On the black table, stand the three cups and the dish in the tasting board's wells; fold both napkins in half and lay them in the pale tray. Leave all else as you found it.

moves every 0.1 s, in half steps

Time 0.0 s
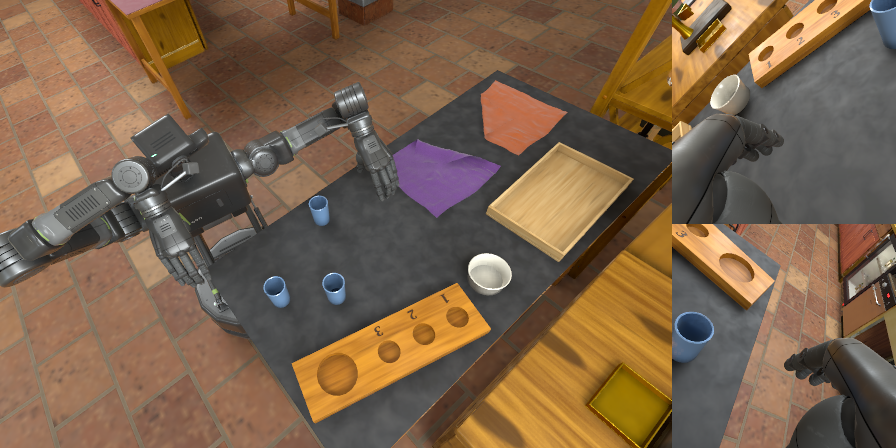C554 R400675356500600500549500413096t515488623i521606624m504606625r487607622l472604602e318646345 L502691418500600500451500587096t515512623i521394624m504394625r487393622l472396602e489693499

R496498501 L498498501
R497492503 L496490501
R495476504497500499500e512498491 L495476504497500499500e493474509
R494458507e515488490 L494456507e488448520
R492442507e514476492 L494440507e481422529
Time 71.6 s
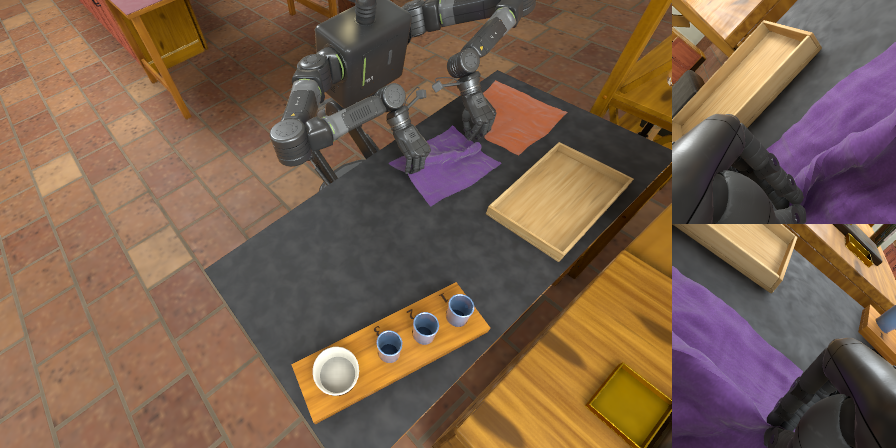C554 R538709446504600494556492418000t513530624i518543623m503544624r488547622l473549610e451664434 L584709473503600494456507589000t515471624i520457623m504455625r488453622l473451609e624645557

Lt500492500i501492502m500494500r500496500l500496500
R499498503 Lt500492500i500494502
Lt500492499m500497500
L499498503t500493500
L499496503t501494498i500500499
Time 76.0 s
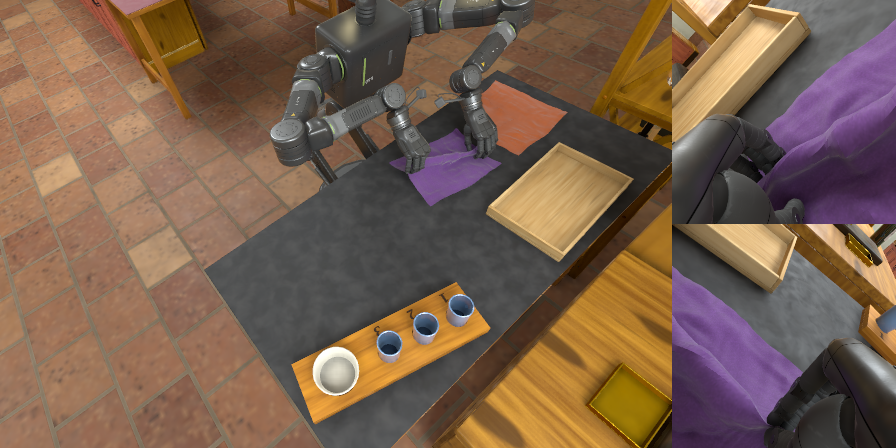C554 R538709446504600494556493418000t513530624i518543623m503544624r488547622l473549610e451664434 L586720469502600496456504590023t516468622i520432624m504428624r488428622l473426609e623652552

L502498495497500499500i500507499m500506500r500505500l500505500
L502498495497500499500t500494499i500506499m500505500r500505500l500504500
L501498497t500495499i500506499m500505500r500505500l500505500
L503498497497500499500t498511505i501498502m500501501r500505500
L503498497i501498502m500502501l500503500
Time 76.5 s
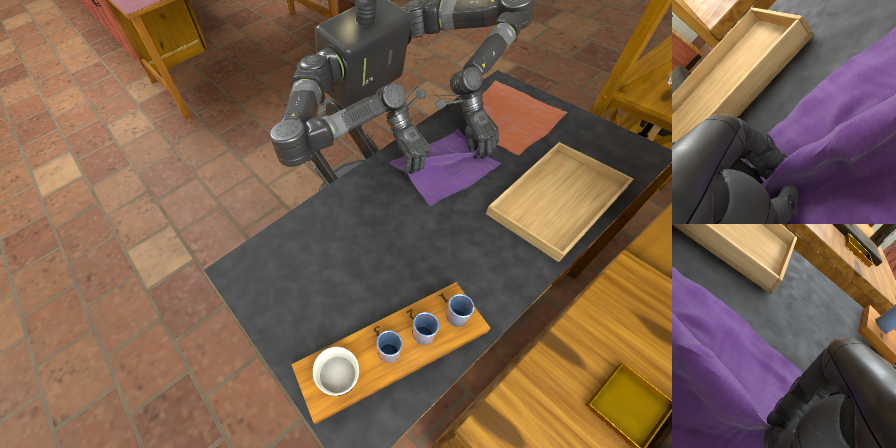C554 R538709447504600494556493418000t513530624i518543623m503544624r488547622l473549610e451664434 L587720467503600494456506590004t516457620i521440623m504436624r488437622l472434609e623652551

L502498495m500502501l500502500
Lt500501501m500501500r500503500l500503500
Lt501492497i499505498m500502499l500504500
Lt502487496i499507498m500503499r500503500
L501502502t502485495i499508498m500504499
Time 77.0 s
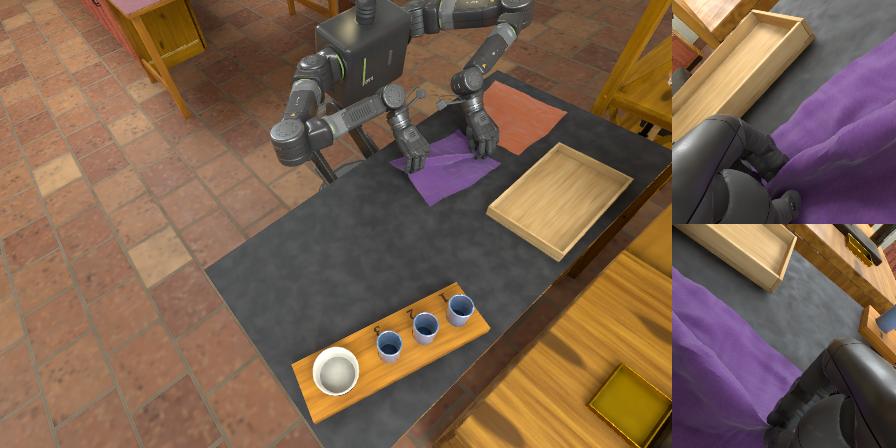C554 R538709447504600494556493418000t513530624i518543623m503544624r488547622l473549610e451664434 L587720466503600494456507590002t516457621i521442624m504438624r488441622l472439609e623652551

L501500502t501489496i500506498
Lt501490496i500507498m500503499r500501500l500501500
Lt501489496i500508498r500502500l500502500
L501502502m500502500
Lt501489495m500502500
Lt501488495i499509497m500502500r500502500l500502500
hold
L501504502m500502500
L501504502i500510497
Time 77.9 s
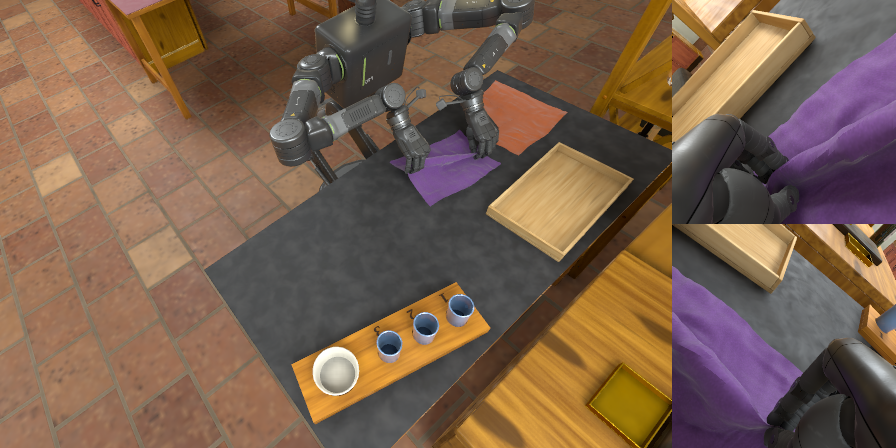C554 R538709447504600494556493418000t513530624i518543623m503544624r488547622l473549610e451664434 L587720466503600494456507590000t516455622i520442625m504444624r488445622l472443609e623652551

Lt501487495
Lr500501500l500501500
Lm500502499
Lt501486494i499511496
hold
L501502502
L501492502
L501478502
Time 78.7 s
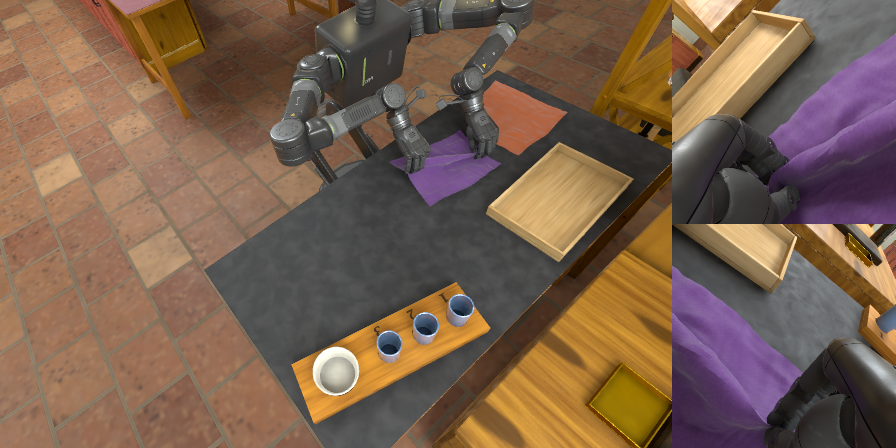C554 R538709447504600494556493418000t513530624i518543623m503544624r488547622l473549610e451664434 L587719466503600494456507590000t516455622i521442625m504444624r488446622l472444609e623652551

L499458503
L497446503r500501500l500501500e498468512
L497450503e494468507
L499462503
L501478502
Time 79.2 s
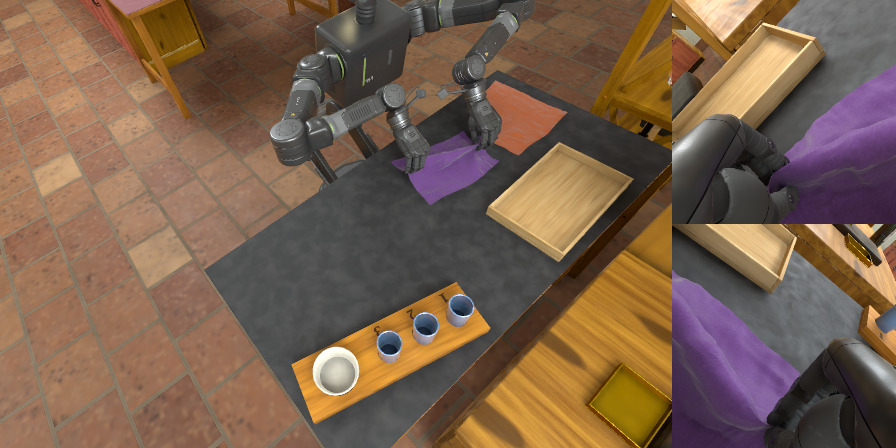C554 R538709447504600494556493418000t513530624i518543623m503544624r488547622l473549610e451664434 L587710466503600494456507590000t516455622i521442625m504445624r488447622l472445609e622646553

hold
hold
hold
R503484501 L501484504
R506466498503500501500 L503468507
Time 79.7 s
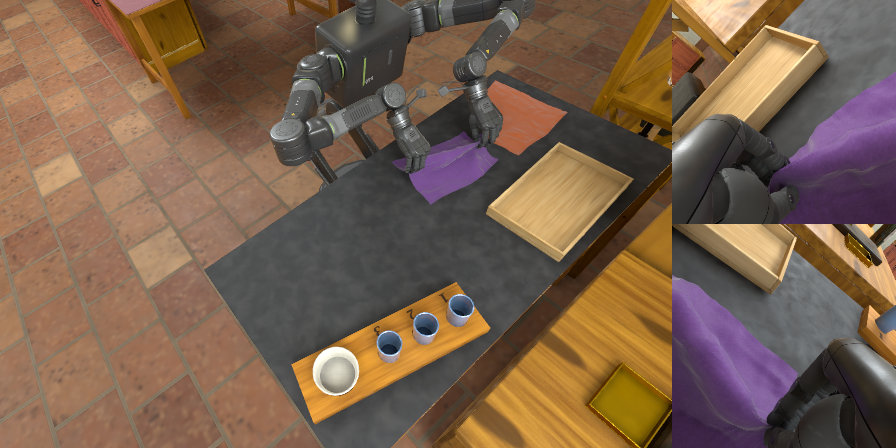C554 R538708446504600494556493418000t513530624i518543623m503544624r488547622l473549610e451664434 L587707466503600494456507590000t516455622i521442625m504445624r488447622l472445609e622646553

R510442494 L508442510503500501500
R513422490505500502500 L511422513505500502500
R519406488506500504500 L514404514506500504500e494454528
R527400487506500504500 L515400518506498504500
R539410485504494505500 L526408522505494502500
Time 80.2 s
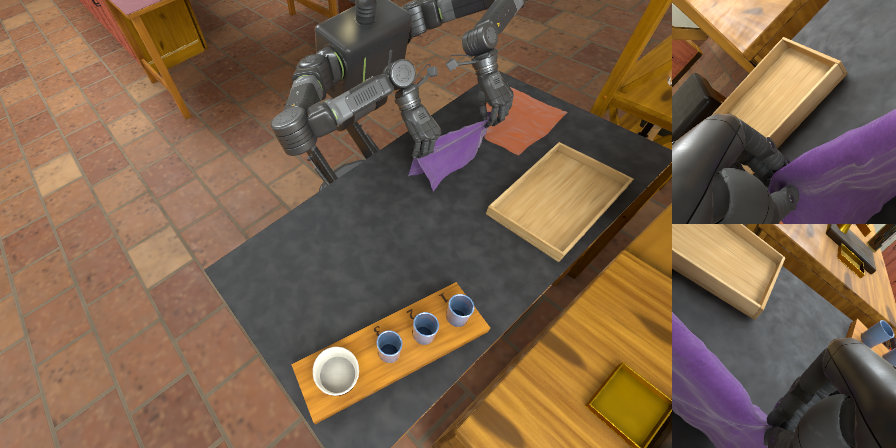C554 R543688444501600498557498418000t513530624i518543623m503544624r488547622l473549610e455655435 L590688469500600498455502589000t516455622i521442625m504445624r488447622l472445609e622637559

R553428481503488503500 L536426525505488502500
R561452480503480501500 L540454525503480501500
R562470482500476500500 L537476524502476499500
R549486487500478500500 L530490521500478500500
R535494491500484500500 L521494515500484500500
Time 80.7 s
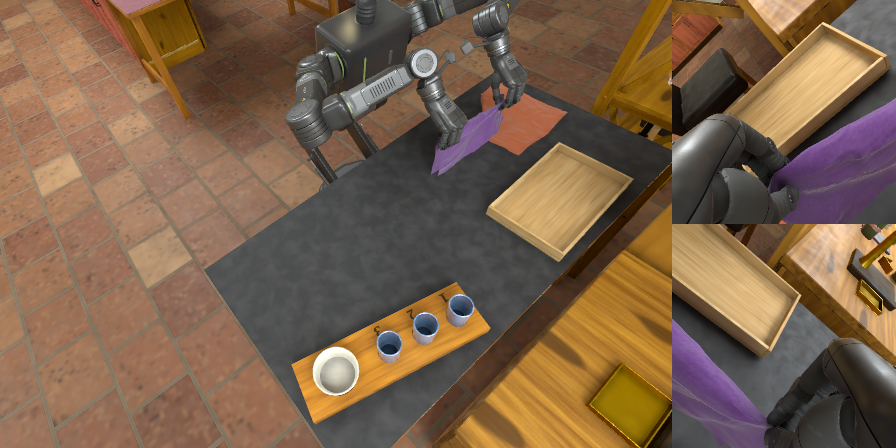C554 R556679439499600500569501428000t513530624i518543623m503545624r488547622l473549610e465651435 L598680475500600500442500581000t516455622i521442625m504445624r488447622l472445609e622633565

R516498496499492498500
hold
hold
hold
hold
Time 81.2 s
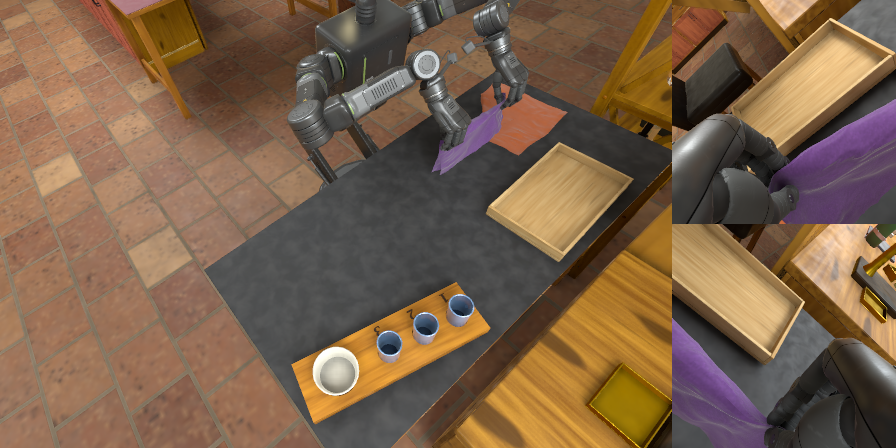C554 R558679439500600500571500429000t513530624i518543623m503545624r488547622l473549610e466652435 L599679475500600500440500580000t516455622i521442625m504445624r488447622l472445609e622633566

hold
R498500501
hold
hold
hold
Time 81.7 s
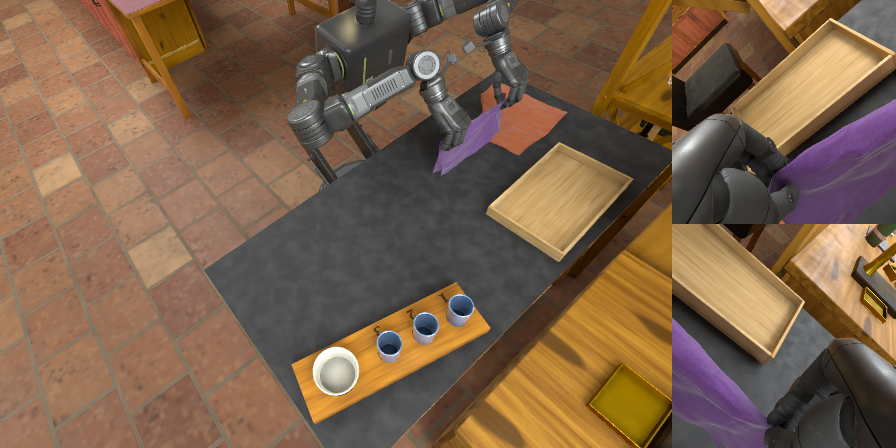C554 R558680439500600500571500429000t513530624i518543623m503545624r488547622l473549610e466652435 L599679475500600500440500580000t516455622i521442625m504445624r488447622l472445609e622633566

hold
hold
hold
hold
B503503500
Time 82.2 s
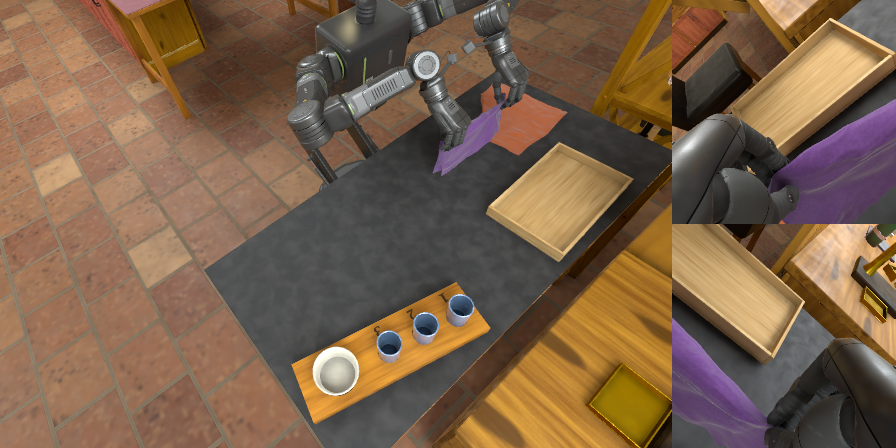C554 R558680439500600500571500429000t513530624i518543623m503545624r488547622l473549610e466652435 L599679475500600500440500580000t516455622i521442625m504445624r488447622l472445609e622633566

B512511500
B525522499
B535531499
B538534499
B534530500
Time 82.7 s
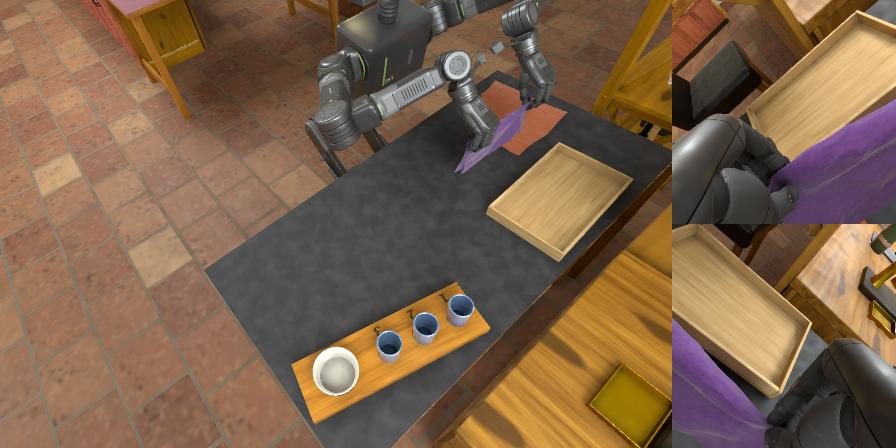C554 R575680436500600500571500429000t513530624i518543623m503545624r488547622l473549610e483652432 L616680472500600500440500580000t516455622i521442625m504445624r488447622l472445609e639634563

B525522500
B512510500
hold
hold
hold
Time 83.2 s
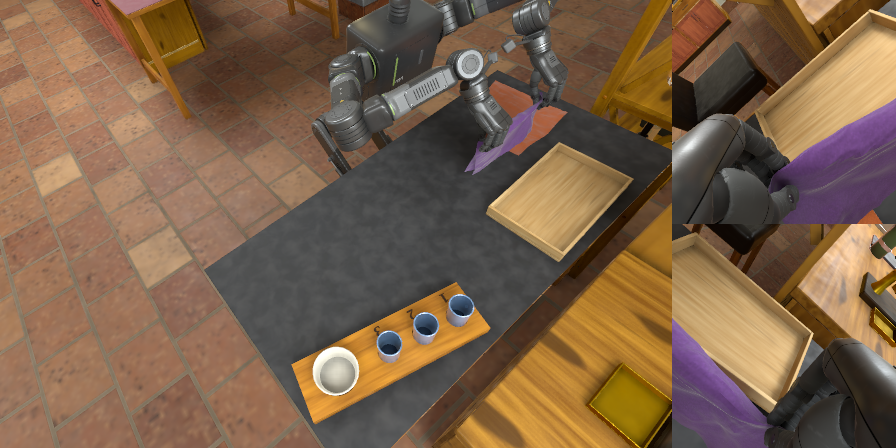C554 R581679435501600500570499429000t513531624i518543623m503545624r488547622l473549610e490652431 L623679471500600499441501580000t516455622i521442625m504445624r488447622l472445609e647633561

R508502499501500502500
hold
hold
hold
hold
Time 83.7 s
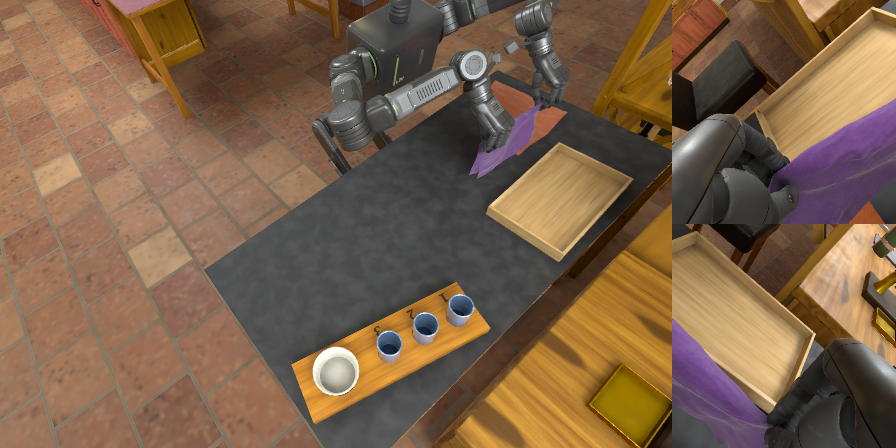C554 R583680434500600500570500429000t513531624i518543623m503545624r488547622l473549610e491652431 L624680471500600500440500580000t516455622i521442625m504445624r488447622l472445609e647633561

hold
R498498501
hold
hold
R499498503
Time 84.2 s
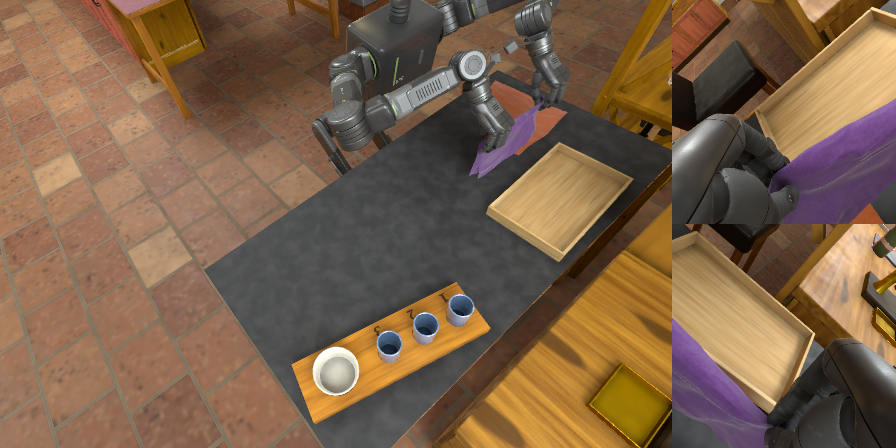C554 R582680434500600500570500429000t513531624i518543623m503545624r488547622l473549610e491652431 L624680471500600500440500580000t516455622i521442625m504445624r488447622l472445609e647633561

hold
hold
hold
hold
hold
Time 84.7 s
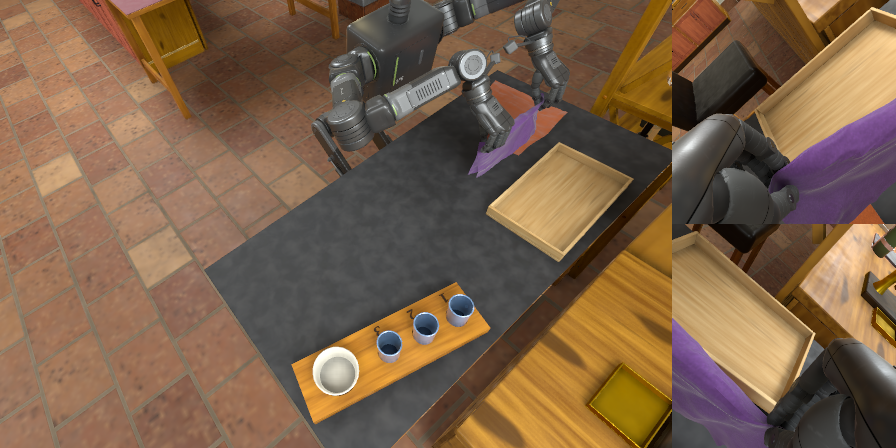C554 R582680435500600500570500429000t513531624i518543623m503545624r488547622l473549610e491652431 L624680471500600500440500580000t516455622i521442625m504445624r488447622l472445609e647633561

hold
hold
hold
hold
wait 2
R509504490 L508504493
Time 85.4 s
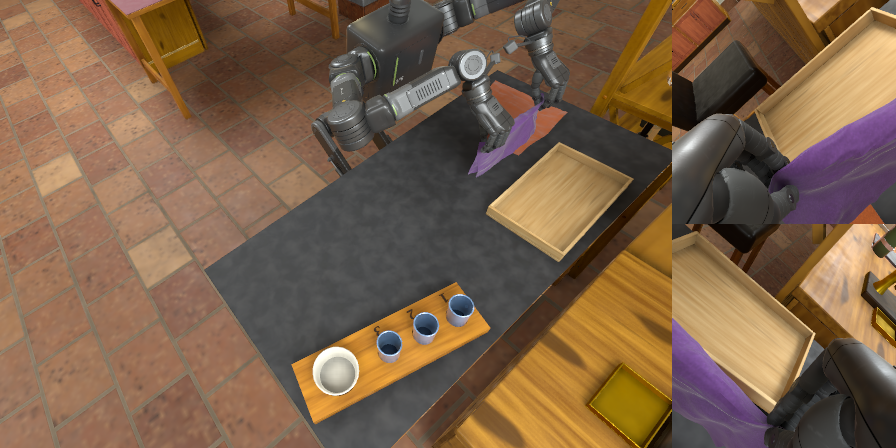C554 R583680435500600500570500429000t513531624i518543623m503545624r488547622l473549610e491652431 L624680471500600500440500580000t516455622i521442625m504445624r488447622l472445609e647633561

R523514476 L520514479
R539528457 L534526461
R549534444 L545534450
R553538438 L549538444
R553538438 L551540443e495524461
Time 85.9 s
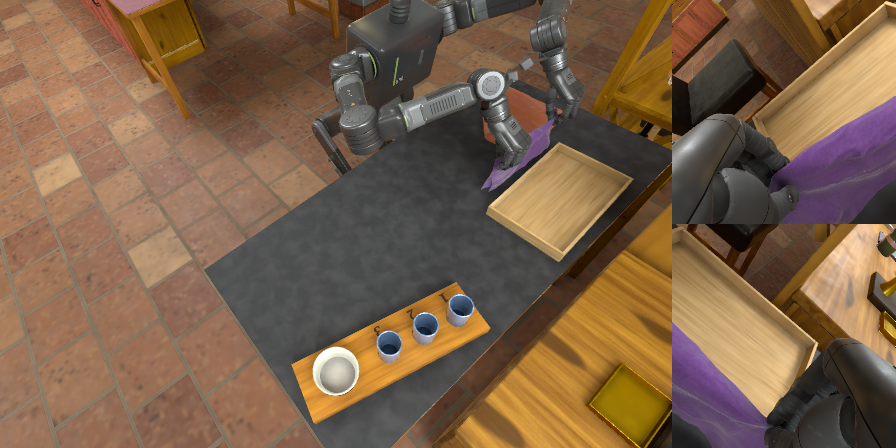C554 R593687423499600501570501429000t513531624i518543623m503545624r488547622l473549610e498655430 L634687460500600500440500580000t516455622i521442625m504445624r488447622l472445609e648638555

R550540442 L546540448499498498500
R545538446 L541538452
R541540452 L538538455
R540540454 L537540458
R537540458 L533540463
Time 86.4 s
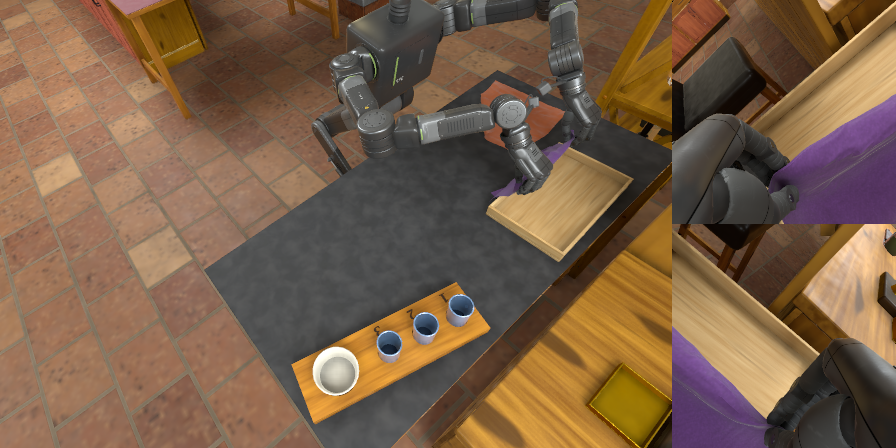C554 R603696411499600500571501429000t513531624i518543623m503545624r488547622l473549610e508660432 L643696449500600500440500580000t516455622i521442625m504445624r488447622l472445609e646645547

R533540459 L530540467
R530538462 L528538467
R531540464 L527538466
R530538462 L527538466e487528466
R530536462 L530536467e485524467
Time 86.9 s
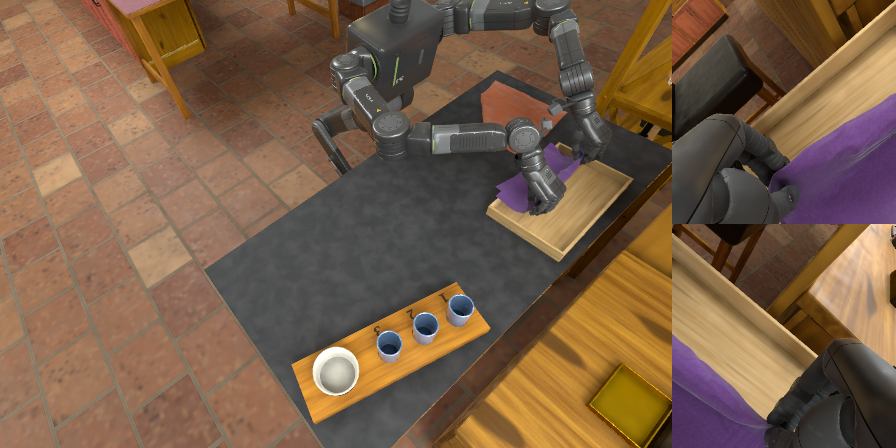C554 R612707401500600500571501429000t513531624i518543623m503544624r488547622l473549610e517665434 L651707440500600500440500580000t516455622i521442625m504445624r488447622l472445609e644652539

R529530465 L529532469
R528526467 L527526470
R526522468 L523522472
R528520467 L523520472
R525518471 L522520474
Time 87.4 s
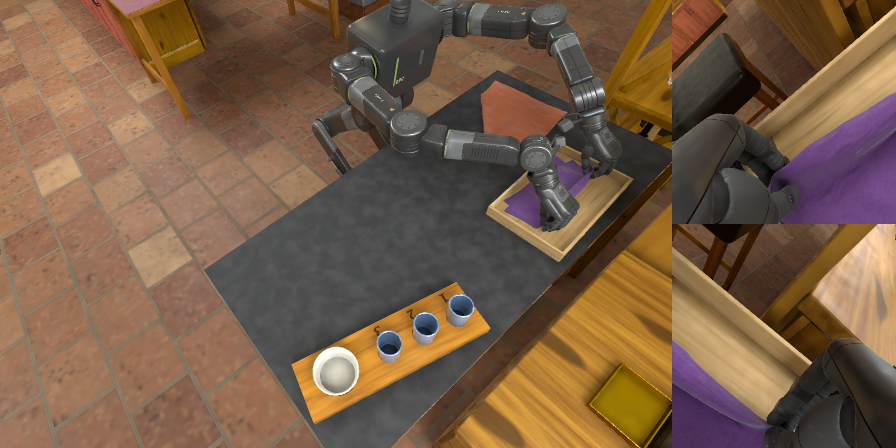C554 R620714392500600500571501429000t513531624i518543623m503545624r488547622l473549610e528669439 L658714432500600500440500580000t516455622i521442625m504445624r488447622l472445609e641658532

R521516477 L520516479
R512508487 L512508487
hold
hold
L497498503500500500500
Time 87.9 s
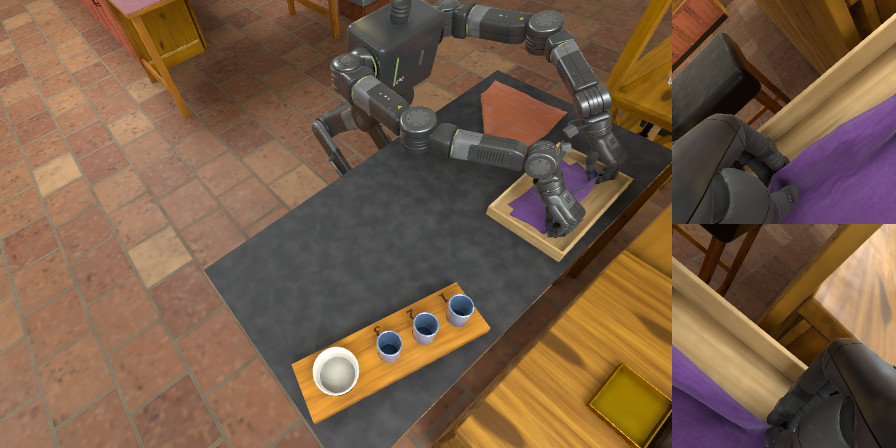C554 R622716390500600500570500429000t513530624i518543623m503545624r488547622l473549610e535670443 L660716430500600500440500580000t516455622i521442625m504445624r488447622l472445609e638660529

hold
hold
Rt504519493i502494497m501499499r500502500l499502500 Lt501490496i500510497m500501500r500498500l500498500
Rt503510497i502506501m500509501r500507500l497511501 L499496503t500502500i500501499m500495501r499492500l499493501
Rt502498500i502521503m500518502r499517500l499517500 Lt499516502i500492500m500488502r500491500l500487500
Rt501492501i500522503m500522502r500519500l500518500 Lt499521502i500489500m500487501r500487500
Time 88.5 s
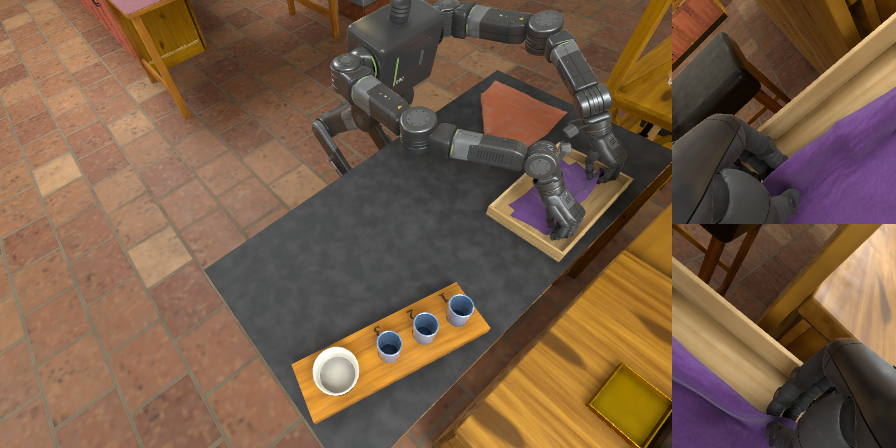C554 R622716389500600500570500429002t515535623i521550624m504553625r487554622l471558610e534670443 L660716430500600500440500580003t516458622i521441625m504440625r487441622l471438610e638660529

Rt500488502i500516501m501515500l501511499 Lt499519502i500489501r500489500l501493500
Rt500493501i500510500m500509500r500508500l501507499 Lt500509501i500495500m500496500l501494500
Ri500505499r500504500l501504499
Ri500503500l501503500
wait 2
R496494501t500498500i500503500m500503500r500503500l500503500
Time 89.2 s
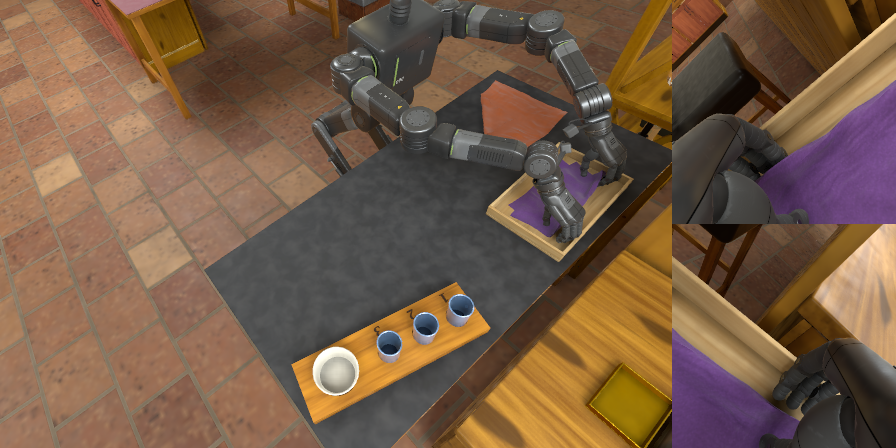C554 R622716390500600500570500429031t515524625i521570626m504570626r487570622l473572609e534670443 L660716430500600500440500580030t515476625i521431625m504431625r487430622l473428609e638660529

R498490501 L498496501
R498484501t500498500 L501494497t500503500i500497500m500497500r500497500l500497500
R501476502 L507490491
R498466501t500495500i500504500m500504500r500504500l500504500 L512486487
R498456501 L512482487
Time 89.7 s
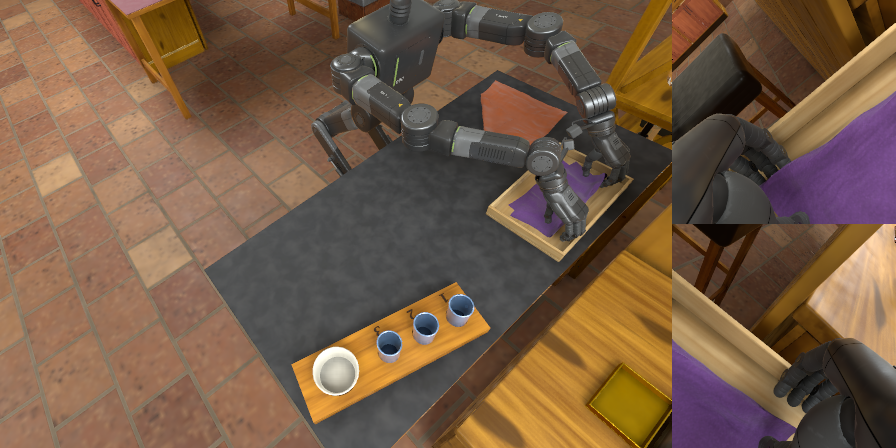C554 R623712389500600500570500429037t515521625i521573626m504573626r487574622l472576609e536668443 L662714428500600500440500580035t515478625i521428625m504428625r487427622l473425609e636661526

R495442504 L508470488t500504500i500496500m500496500r500496500l500496500
R491422510 L506452493t500504500
R478416520500498500500t500496500i500504500m500504500r500504500l500504500 L503438497
R458430536500494500500t500491500i500509500m500509500r500509500l500509500 L501430502
R441452547500490500500t500487500i500512500m500512500r500513500l501510500 L496430506t500502500i500499500m500498500r500499500l500499500
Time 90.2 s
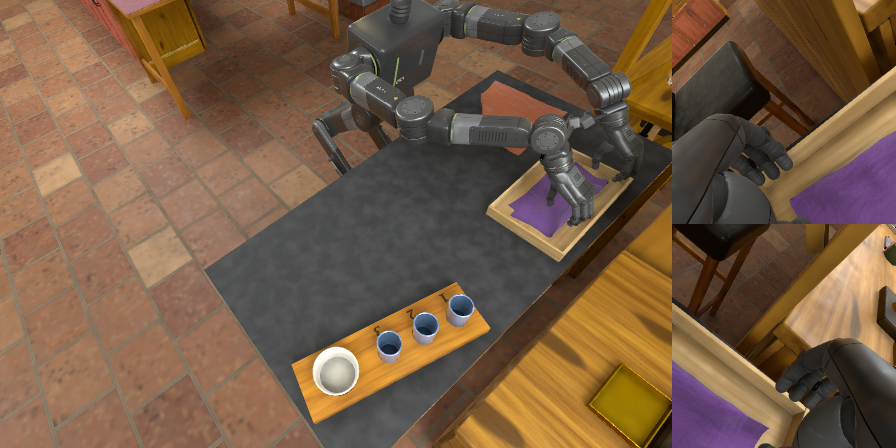C554 R619696392500600500572500430051t515514625i521580626m503580626r487580622l472583609e530660440 L664704426500600500440500580043t515482625i521424625m504424625r487423622l473422609e633657523

R423466560500488500500l501506500 L484432526t500507500i500493500m500493500r500494500l500494500e513456521
R410472572502488499500 L469436551503502501500t500508500i500492500m500492500r500492500l500492500
R401476582502486499500l500502499 L457448577503502503500
R402478584502486499500i500501500 L449460589503502503500
R402478584501486502500 L446470592503502503500
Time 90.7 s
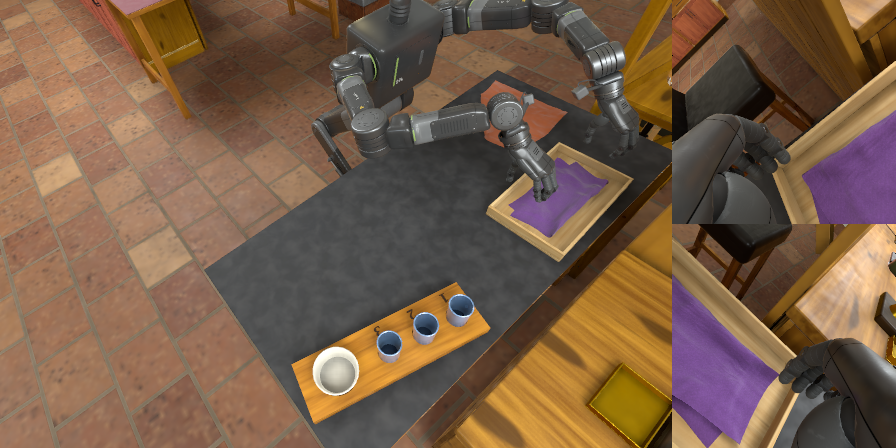C554 R598689408501600499578499438070t515504625i521589626m503589626r487590622l473588609e502659430 L656690438499600501441498580059t515490625i521416625m504416625r487415622l472413609e641647537

R402480584501486502500 L444472593504502505500e537468578
R401478582501484502500l499504499 L444474593506502504500e526468571
R403478581503484501500 L442472594506502504500e520468567
R403480581503484501500 L442474594
R403478581503486501500 L444470593504502505500
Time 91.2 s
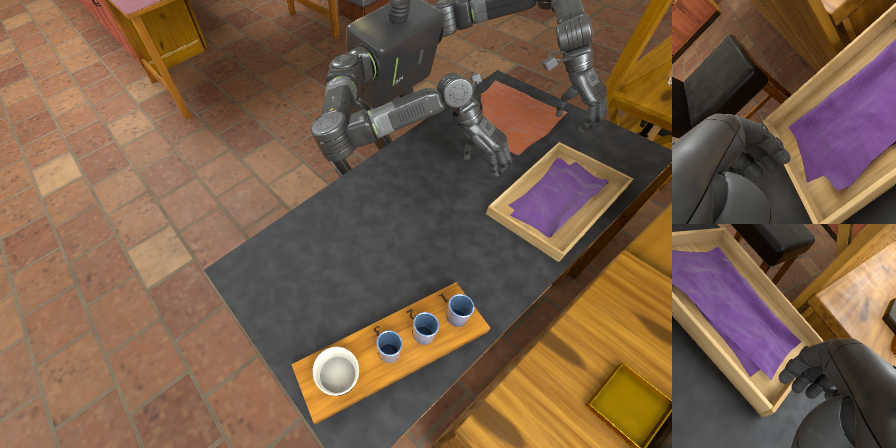C554 R575685427500600499585499448070t515504625i521589626m503589626r487590622l473591609e478658430 L642684460497600504442495581059t515490625i521416625m504416625r487415622l472413609e648639555

R401478582503486501500 L444470593504502505500
R401478582503486501500 L444472593506502504500
R406480578501486502500 L448474587505502502500e503480552
R413480573501486502500 L452476579505502502500
R430484558501488502500 L463480560503502503500
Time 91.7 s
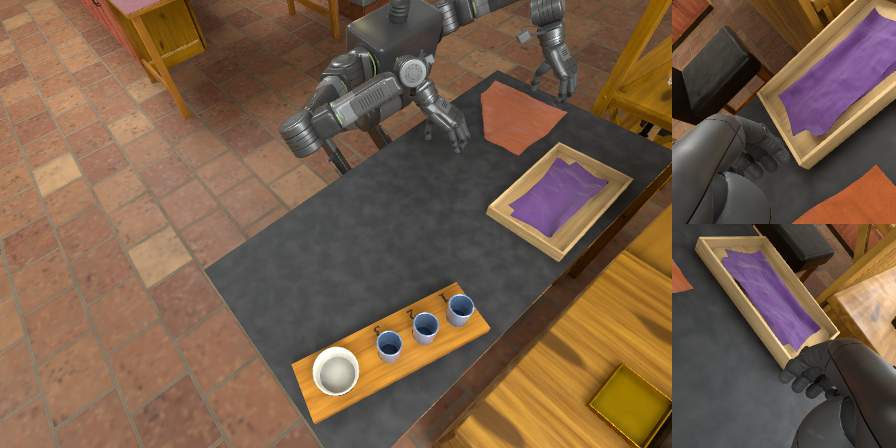C554 R552680445500600499591499458070t515504625i521589626m503589626r487590622l473592608e458658436 L629678480495600507443491582059t515490625i521416625m504416625r487415622l472413609e650635570

R452488542 L476488542
R476494522502496499500 L489494521
R491496510 L495496509
hold
hold
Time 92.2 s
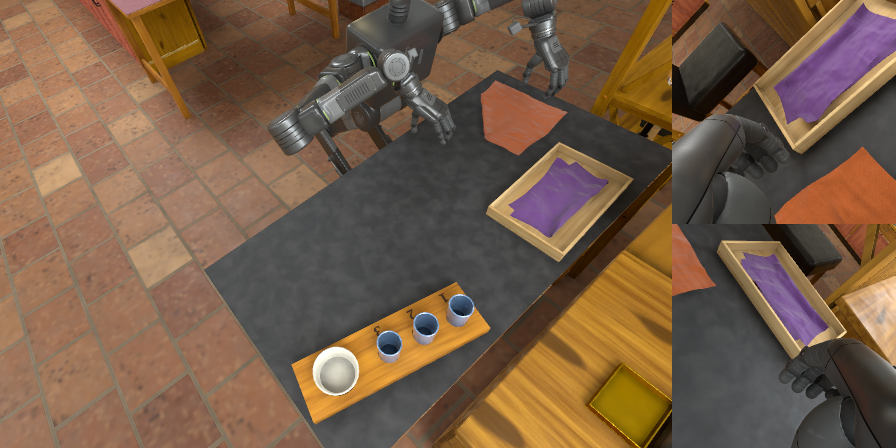C554 R545679450501600500592499461070t515504625i521589626m503589626r487590622l473592608e452659438 L626676486494599508444490582059t515490625i521416625m504416625r487415622l472413609e650635573

hold
hold
hold
R501496504
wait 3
L507504491500504500500t500497500i500503500m500502500r500502500l500501500
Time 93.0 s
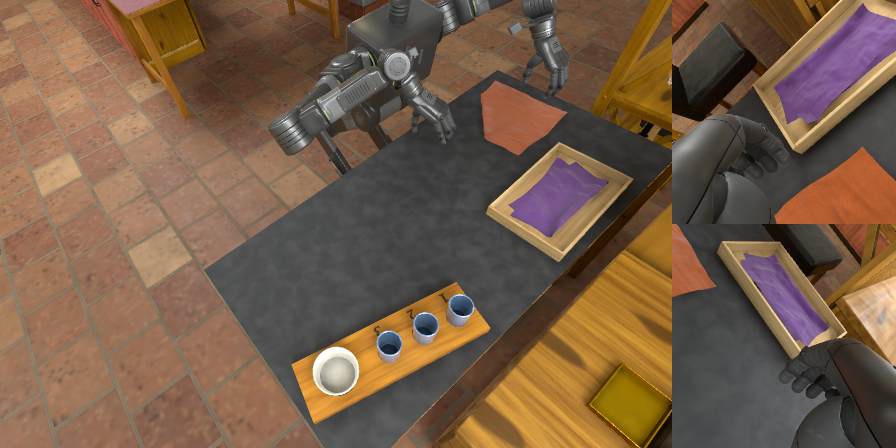C554 R545679451500600500592500461070t515504625i521589626m503589626r487590622l473592608e452659438 L626676486494599508444490582059t515490625i521416625m504416625r487415622l472413609e650635573

L518512476497508499500t500495500i500505500m500505500r500505500l500504500
L533524453497516499500
L543534436495520498500t500494500m500501500r500504500l500504500
L552542424493524498500t500499500m500501500l500500499e504530462
L556544418493526498500t500496499i500503500m500502500l500501500
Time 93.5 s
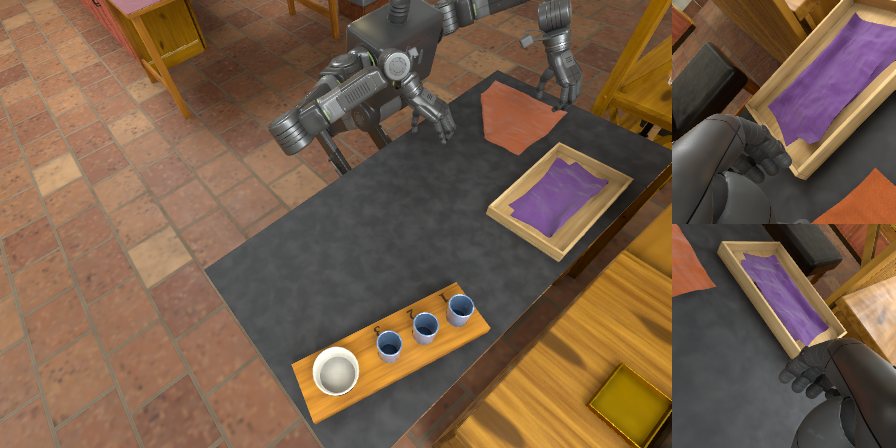C554 R545679450500600500592500461070t515504625i521589626m503589626r487590622l473592608e452659438 L634683474496600507455492589049t515484625i521421625m504420625r487421622l472418609e651640567

L559544415492528497500t500501500i500501500m500501500
L558544413492528497500l500501500
L558544413490528497500i500499500
L558544413490528497500e490546435
L558544417490528497500e484546433
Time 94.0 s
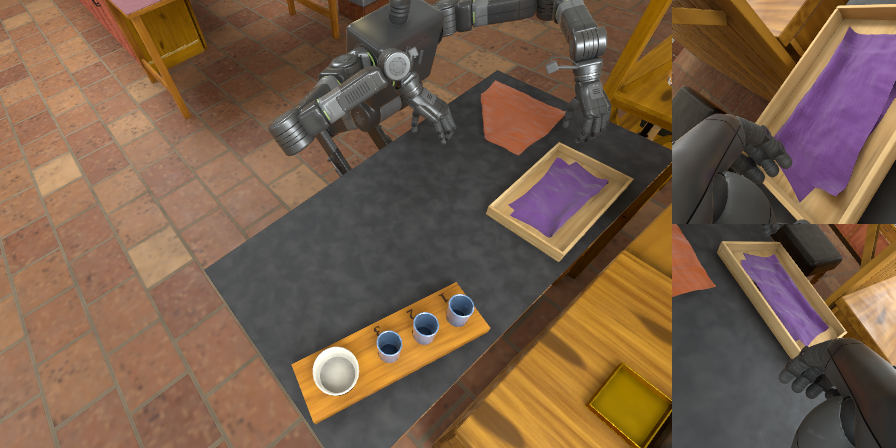C554 R545679451500600500592499461070t515504625i521589626m503589626r487590622l473592608e452659438 L647693454498600503474497597048t515484625i521422625m504421625r487421622l472419609e651650553

L553544421492526497500e477544432
L542544438493522498500
L530542456495518498500
L519536473
L511534485497504499500
